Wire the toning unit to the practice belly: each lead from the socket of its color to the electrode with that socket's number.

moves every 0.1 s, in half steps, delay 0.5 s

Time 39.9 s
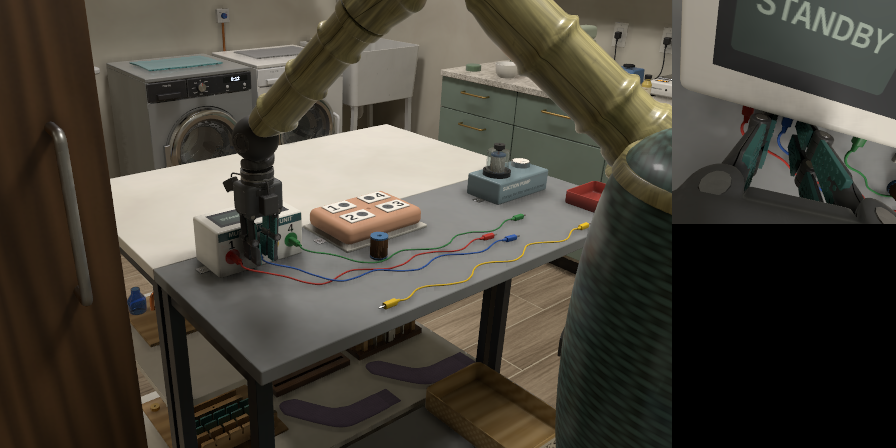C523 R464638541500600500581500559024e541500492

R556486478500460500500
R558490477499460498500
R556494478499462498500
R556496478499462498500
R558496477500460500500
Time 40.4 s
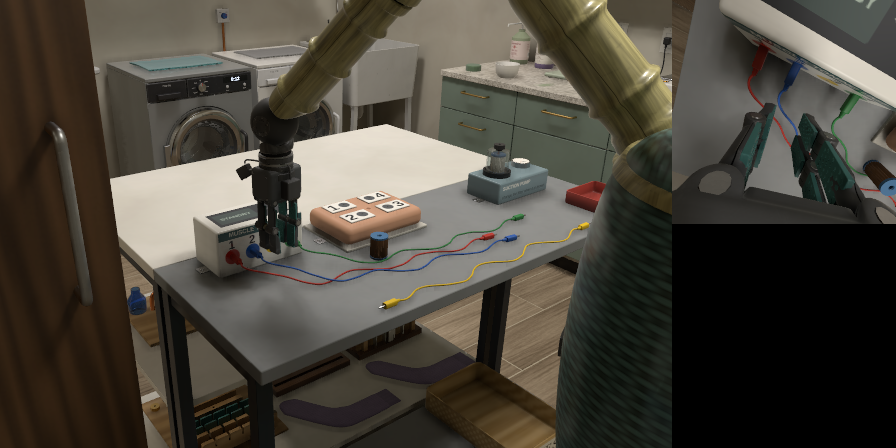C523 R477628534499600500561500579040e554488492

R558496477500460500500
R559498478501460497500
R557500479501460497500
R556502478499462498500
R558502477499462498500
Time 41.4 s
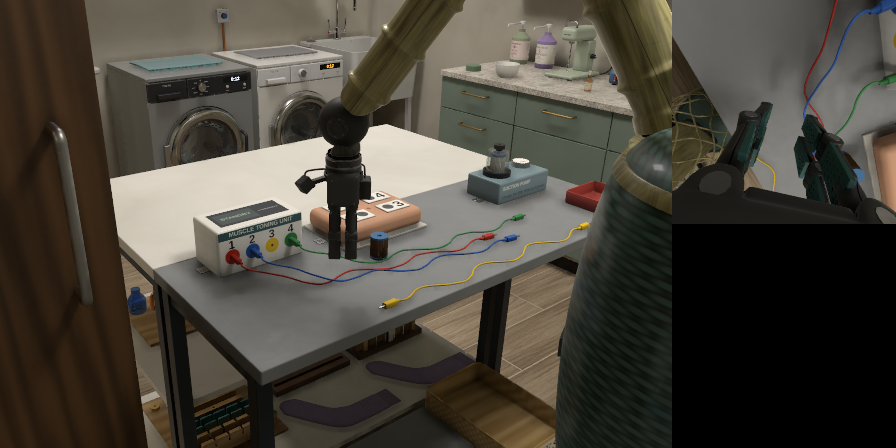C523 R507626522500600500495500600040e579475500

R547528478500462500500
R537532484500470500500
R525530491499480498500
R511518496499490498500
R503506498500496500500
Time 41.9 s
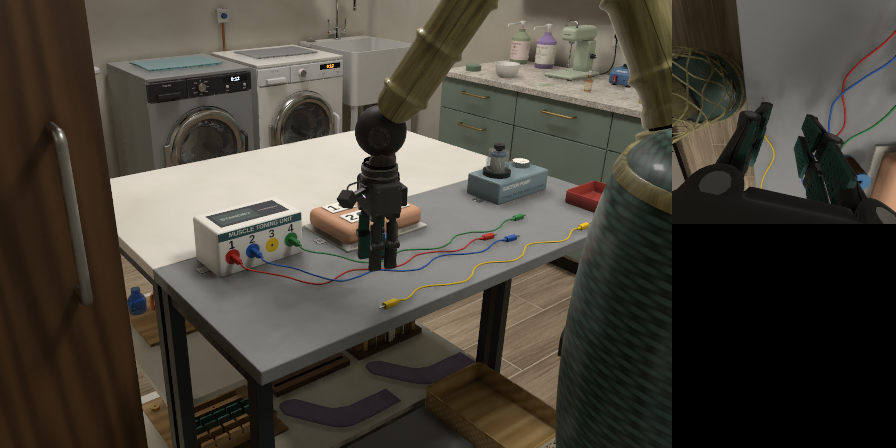C523 R522629516500600500459500591040e589473505

hold
hold
R500516500500500500490
R500532500
R500544500500498500500
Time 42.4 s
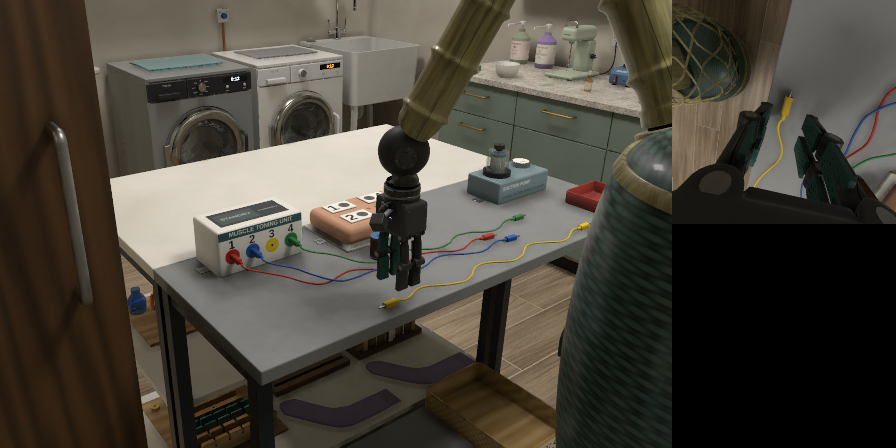C523 R529636513500600500441500581040e588474508

R500544500
R500534500
R500520500
hold
hold
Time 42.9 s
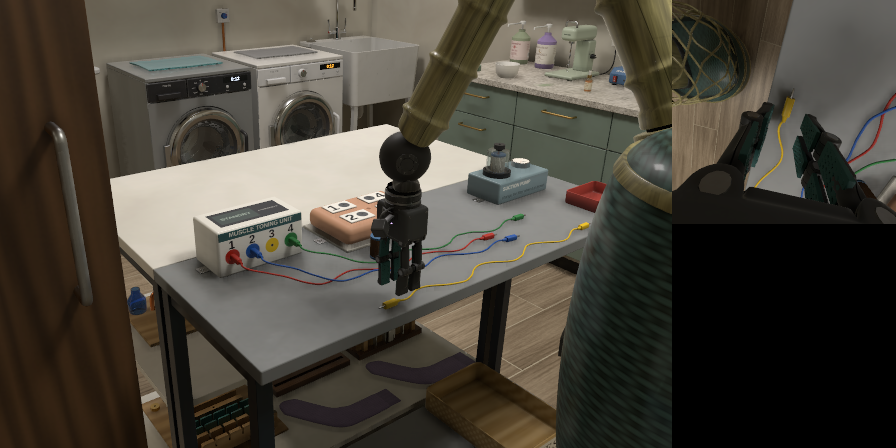C523 R529640513500600500441500581030e582477508

R499500498
R499500498500500500470
hold
hold
hold
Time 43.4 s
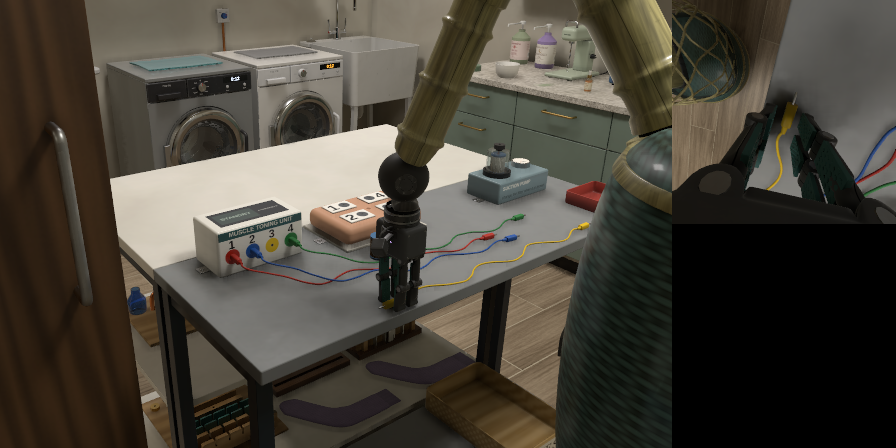C523 R529647513500600500440500580030e577479509

R500500500
hold
R498488501500504500500
R497466502500510500500
R490448503500518500500
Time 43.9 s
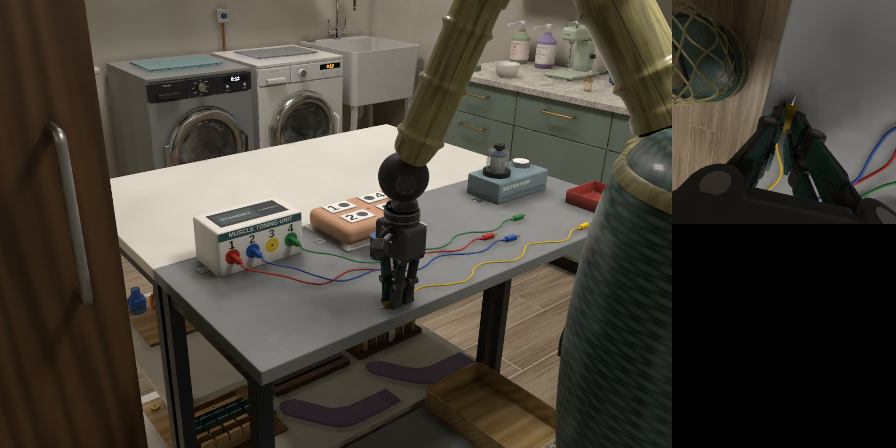C523 R529647513500600500440500580011e577479509

R487440505500530500500
R480440509500538500500
R472442511500540500500
R467446514499538498500
R461452517500538500500
R456460520500540500500
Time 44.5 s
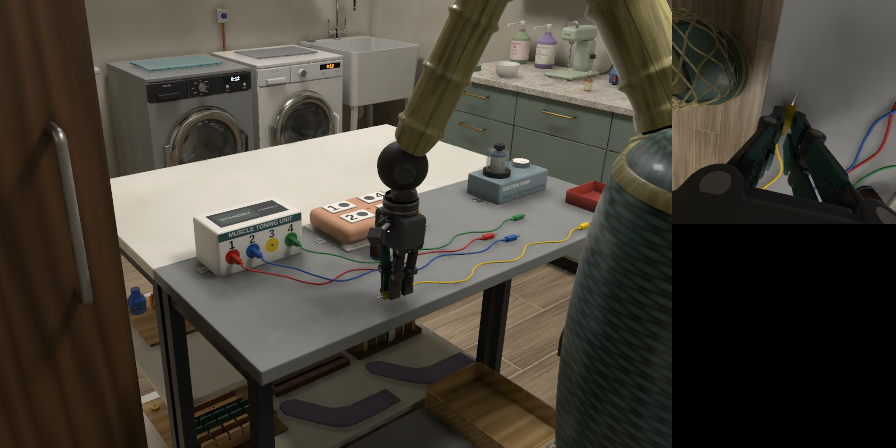C523 R527637514500600500452500588011e584475506

R450468521500540500500
R445476524500540500500
R444482527500538500500
R444490527501538502500
R442498528501538502500
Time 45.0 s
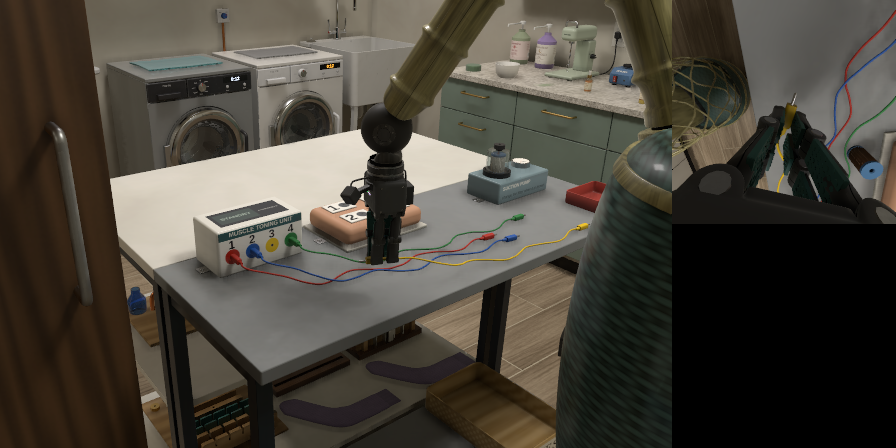C523 R519625518500600500483500599011e588471499

R443504530502540499500
R443512530500540500500
R447518528501538502500
R449524528501538502500
R451530527501540502500
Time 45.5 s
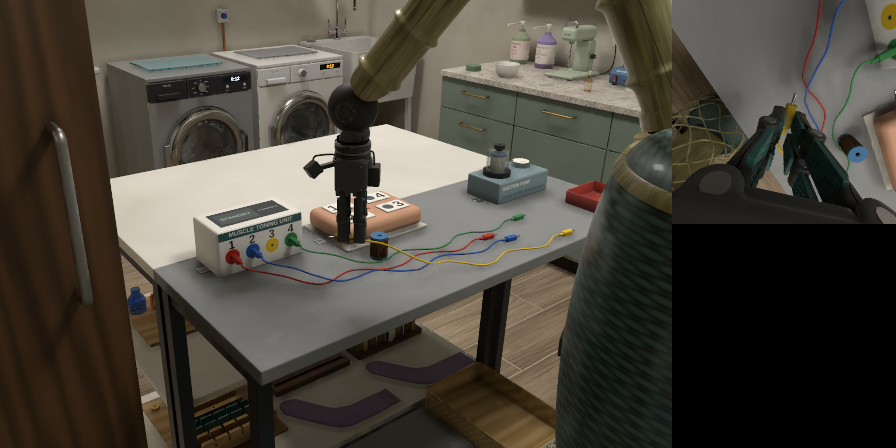C523 R505620525500600500520500598011e577474494

R456536527501540502500
R462542526500538500500
R468546525500536500500
R475546521503532501500
R483540514503524501500
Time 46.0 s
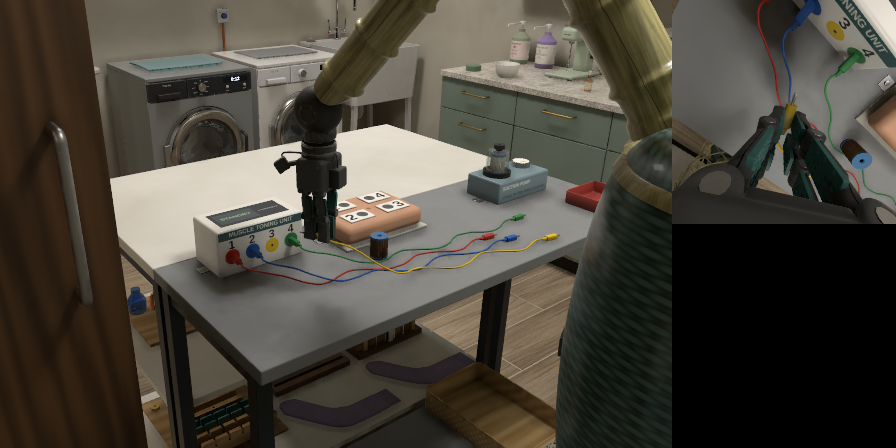C523 R490624533500600499554500584011e562482492

R492526507501514502500
R497510504
R501500502
hold
hold
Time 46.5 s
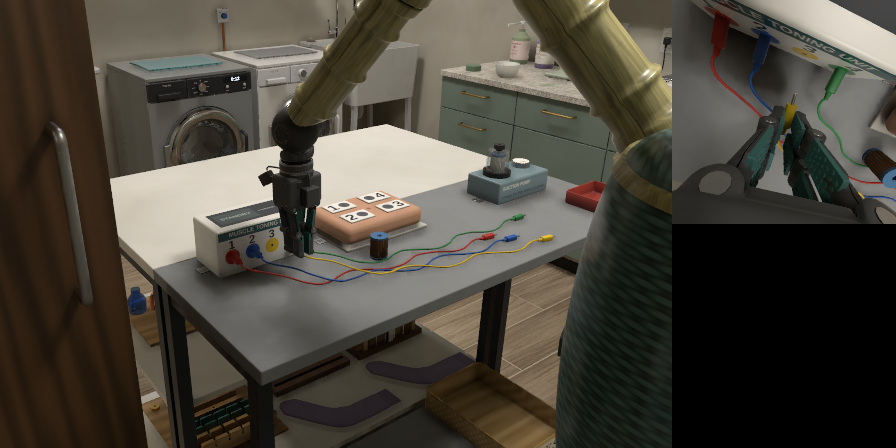C523 R481636539501600500578500562011e548493492

hold
R488500507
R477498513
R473500517499500498500
R476500518
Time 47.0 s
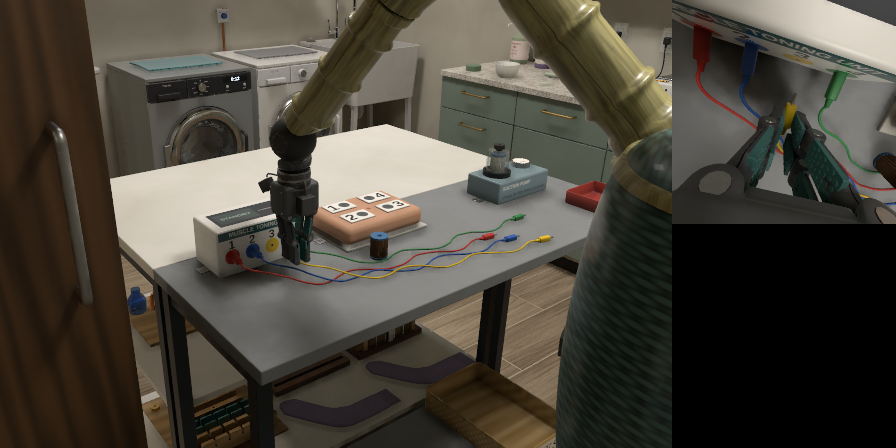C523 R480638540500600500581500559011e548493493

R480498518
R485498518
R487500519
R486500520
R485500518
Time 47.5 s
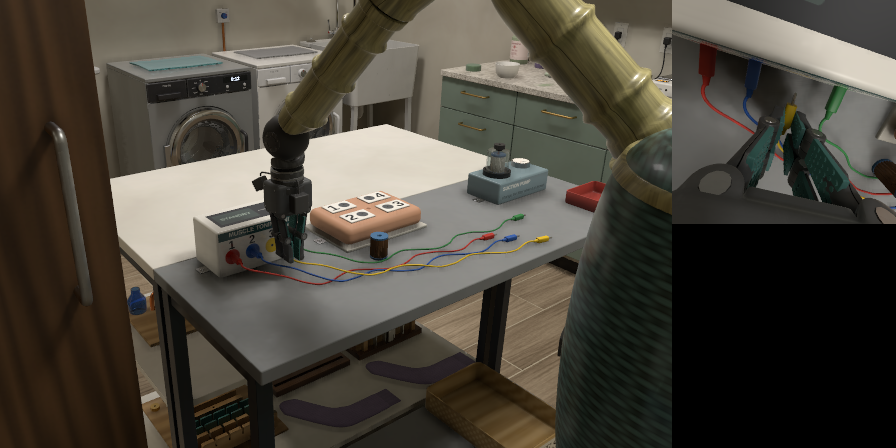C523 R476638543501600499581500559011e545496495

R486500517
R487500514
hold
hold
R497500502
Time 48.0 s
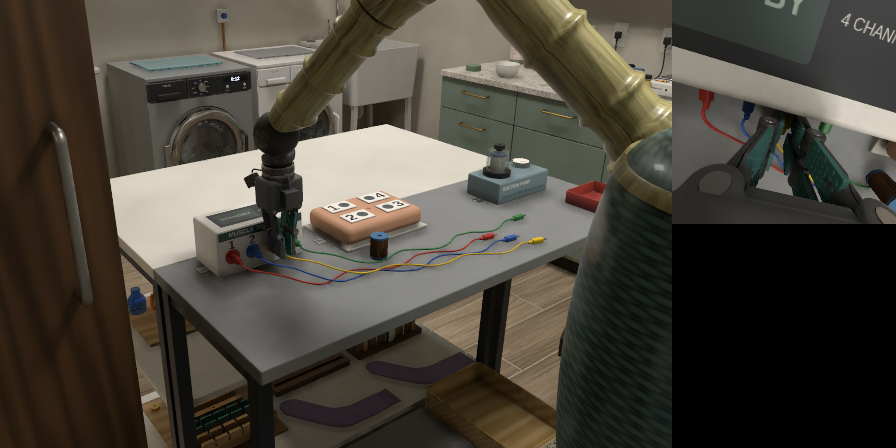C523 R473638548501600499581500559011e543499498

R501500497
R502500495
hold
hold
R500498500
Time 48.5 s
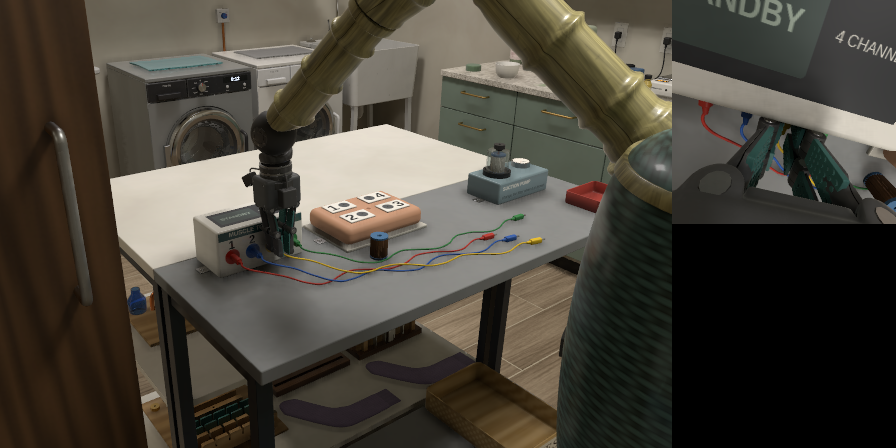C523 R472638548501600499581500559011e543500498

hold
hold
hold
R501500497500500500513
hold
hold
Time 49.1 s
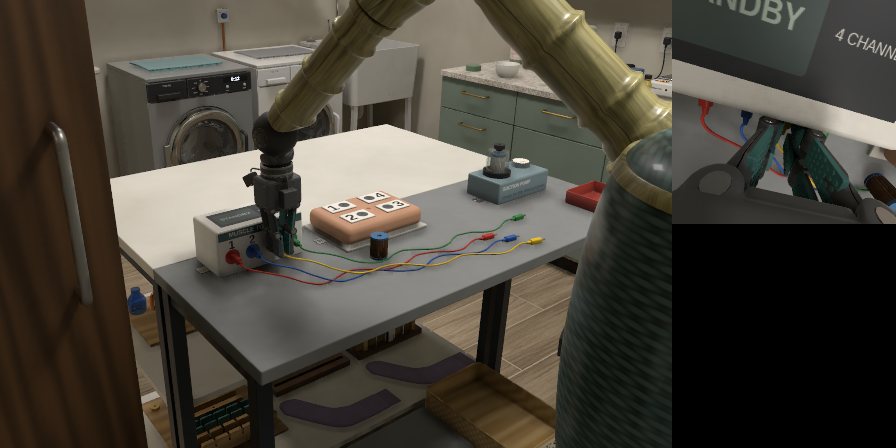C523 R472638548501600499581500559011e543499498

R500498500
R506490499
R523470496
R545454498501508502500
R567454506501522502500
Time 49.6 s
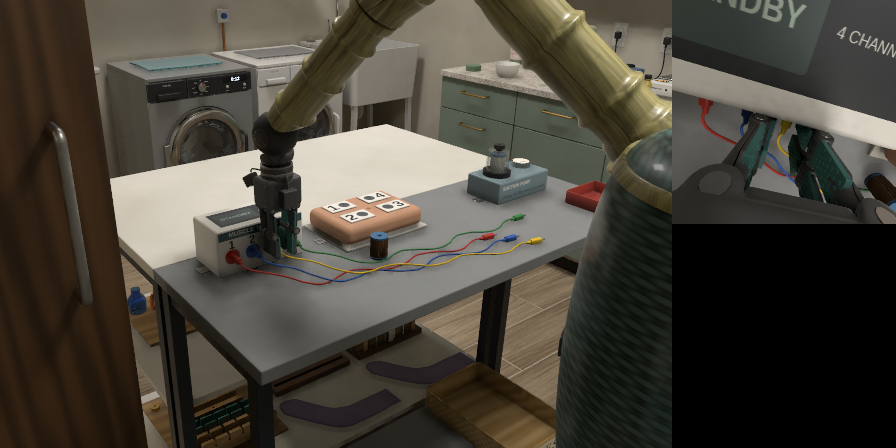C523 R472638548501600499581500559024e543499498

R581466517502534499516
R583478525502540499500
R584486526502540499500
R586488527503540501500
R585490528503540501500
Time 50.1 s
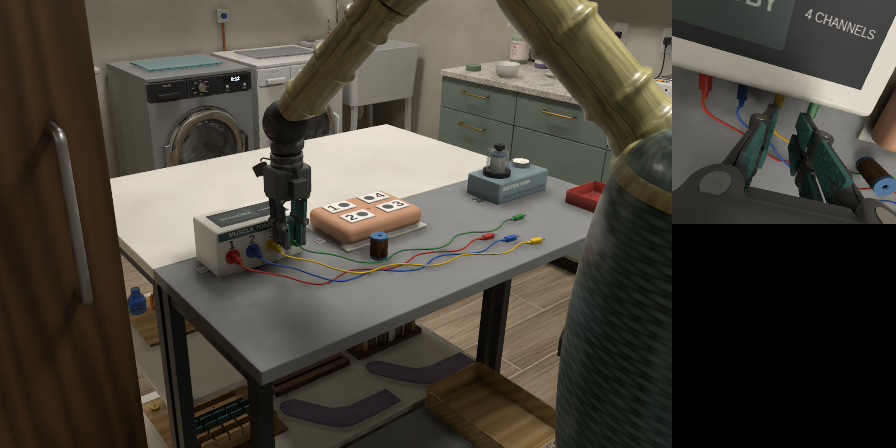C523 R481630548500600500585500553024e550491495

R585492528502540499500
R583494529502538499500
R586496530502538499500
R586496530502540499500
R586498530502540499500
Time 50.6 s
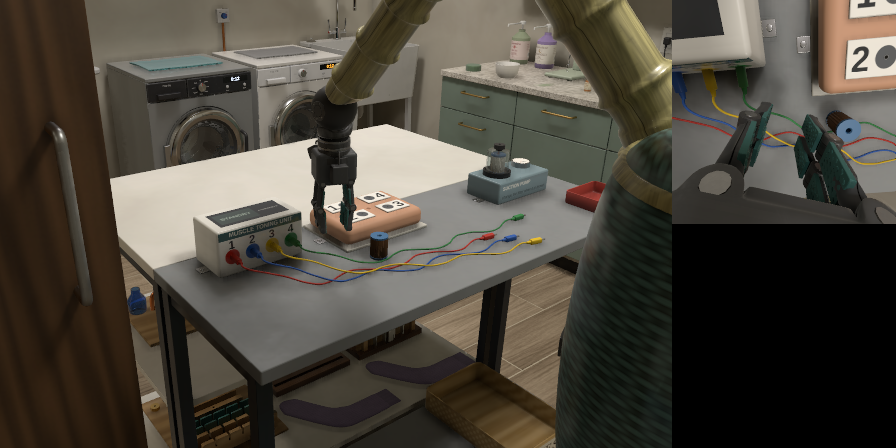C523 R504626555499600502598500518040e559483491

R586500530502538499500
R586500530503538498500
R586500530503540498500
R583500529503540498500
R583504529501538497500
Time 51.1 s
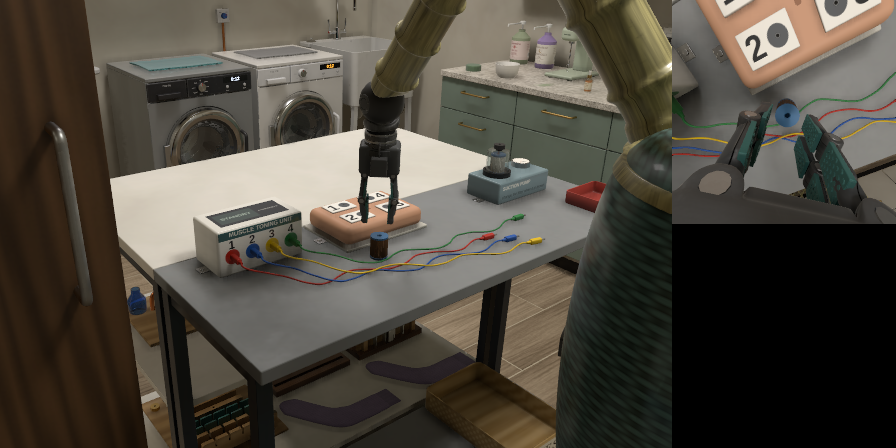C523 R527626563500600503598500482040e565479490

R585506528501538497500
R586508530503540496500
R586512527503540498500
R584516526503538498500
R579524527501538497500
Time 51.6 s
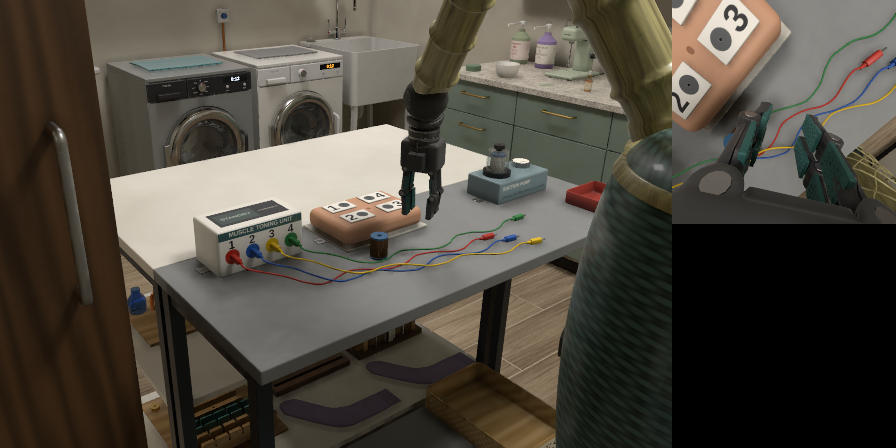C523 R550626571502600504585500448040e568478492

R570530523501534497500
R552532514501526497500
R533526509502516499500
R514514504502508499500
hold
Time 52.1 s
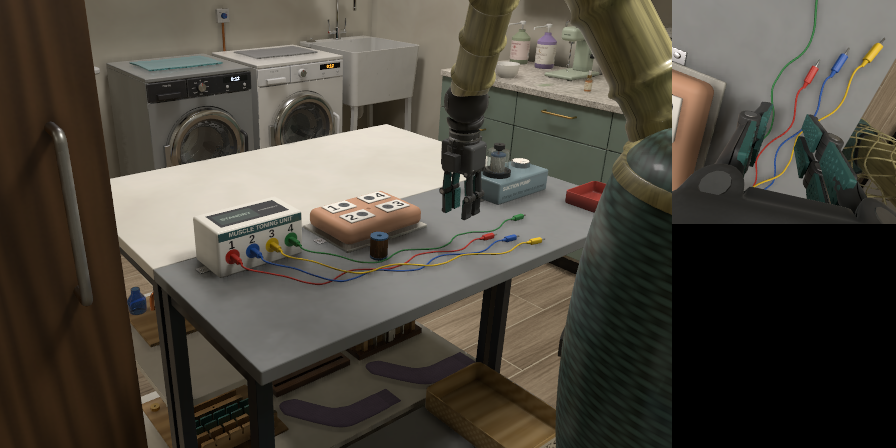C523 R574631579505600503558500419040e569480500

R499498498
hold
hold
R498518501500500500490
R497536499
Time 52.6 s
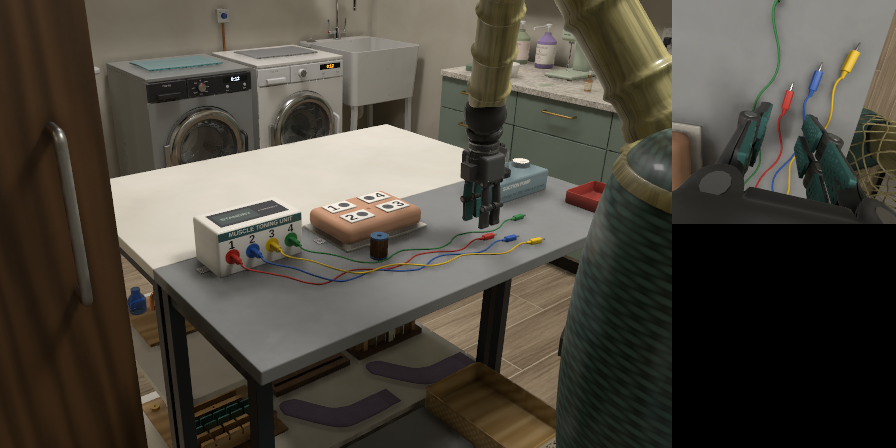C523 R580636581506600504549500413040e569483506

R498548501501498497500
R500548500
R499536498
R501522497
hold
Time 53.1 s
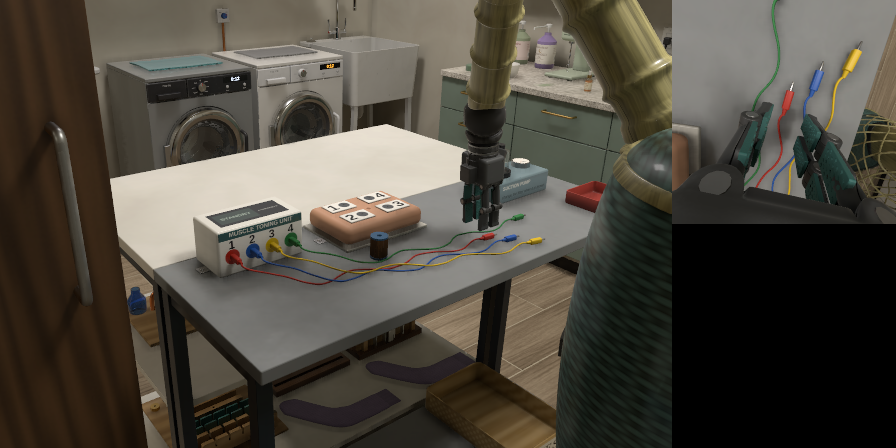C523 R580639580506600504549500413030e568484509

R500502500
R500502500500500500470
hold
hold
hold
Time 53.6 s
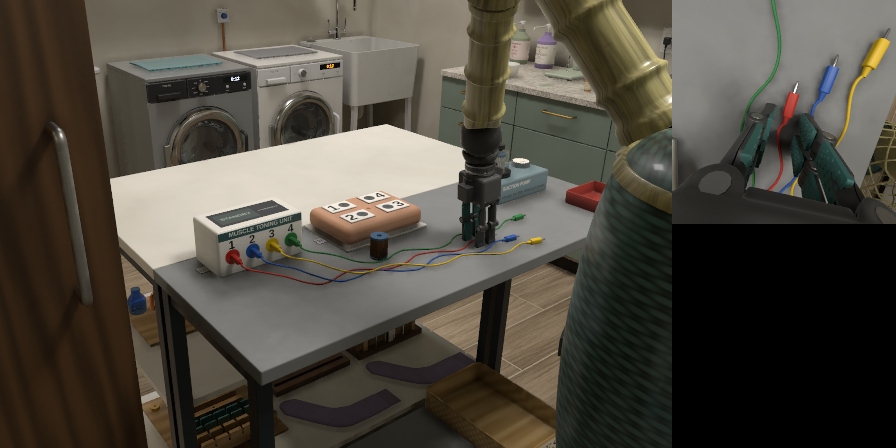C523 R580648580507600504550500413030e567488515

hold
hold
R496488497499500503500
R490468494497502506500
R480444486492504514500
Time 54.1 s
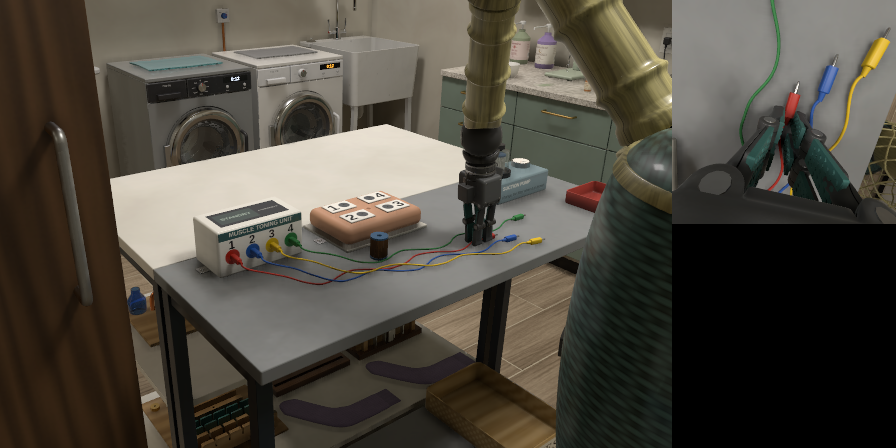C523 R580648580508600504550500413011e567488515

R466428473486504524500
R453422465484506532500
R444426462481506536500
R437428462481506536500
R432432465481506536500
R429434467481506536500e590476505
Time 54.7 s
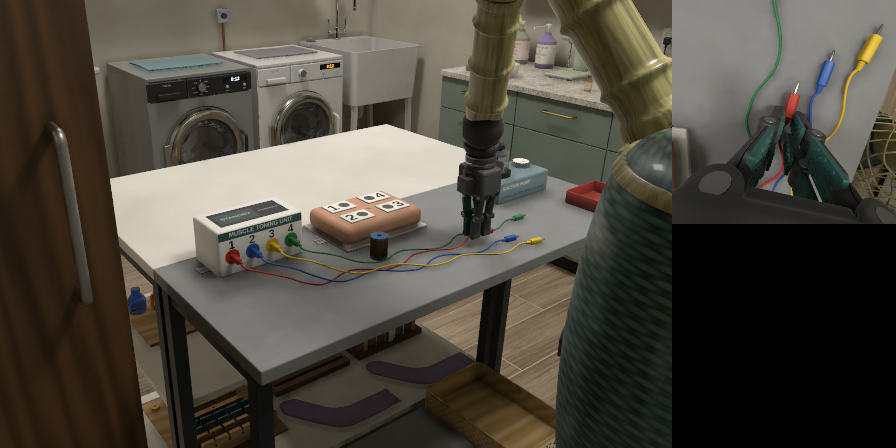C523 R577639578500600500548500412011e577480510

R425436469481506536500e587484511
R421438473483506535500
R419440482484508537500
R414442491485508538500
R412448499485508538500
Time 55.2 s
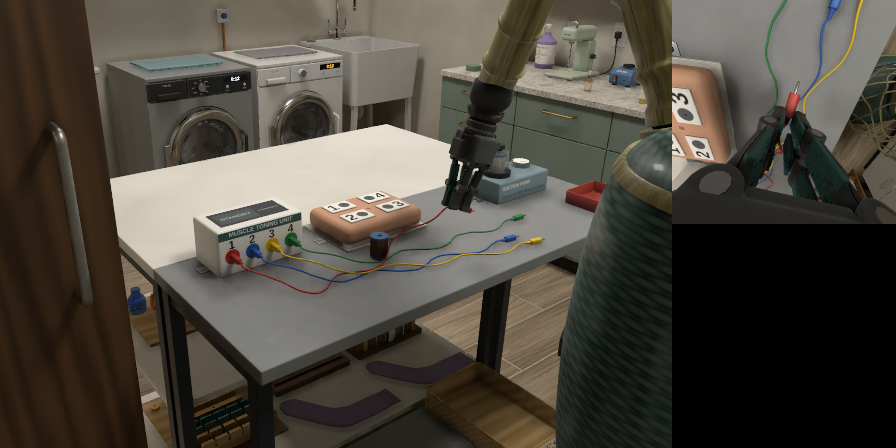C523 R560620569469594486543500410011e603470508

R410456512485508538500
R410462528487510537500
R416476547487510537500
R425492563488510539500e554582624
R437510576489512538500e535588620
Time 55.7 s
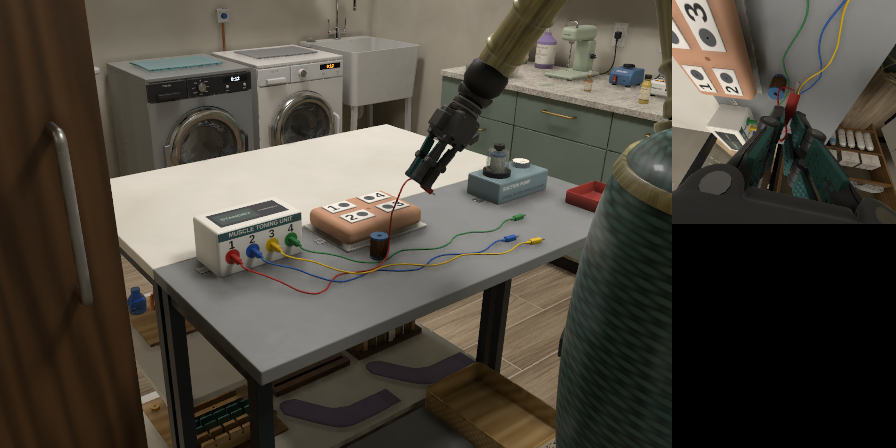C523 R539604564440577476537500407011e623470516

R450524583489514538500e523594614
R462538583491514537500e518604609
R474552581493514536500e528620611
R486562572493516536500e541632605
R492568559494518533500
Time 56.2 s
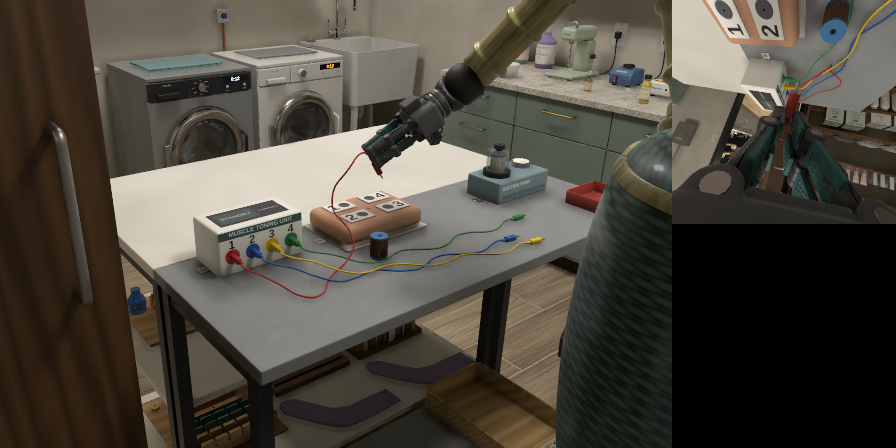C523 R517597575417549474530500405011e636487544

R498564540496516525500
R500552521499512514500
R500532504499506507500
R499514498
hold
